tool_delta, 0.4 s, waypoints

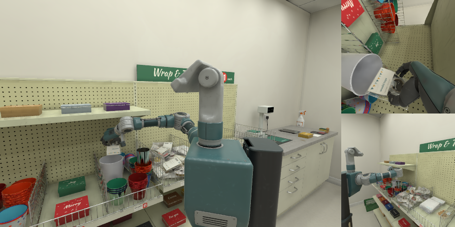R -361 326 988, -12 67 73, -99 0 -16, 61, tips 15 8 124, 24 84 125, 6 83 125, -10 41 60, -21 40 55. Camera 616, 0 14 99, 100 0 0

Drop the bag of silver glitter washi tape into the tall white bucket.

R498499501500500499485t501506500i500497500m500499500r500500500l500500500
